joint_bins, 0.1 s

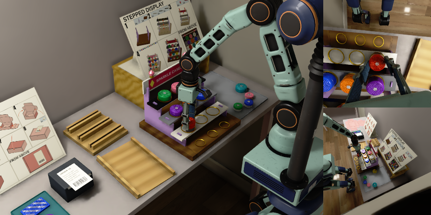R joints -4 20 9 122 -5 38 -3, 417 85 110, 0 0 -100, -35 94 0, 54. Torso joints 346. Base. Camera -464 1112 1206, 56 -56 -61, -71 -70 -1

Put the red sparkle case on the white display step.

128 130 128 128 127 126 127 92 128 128 128 128
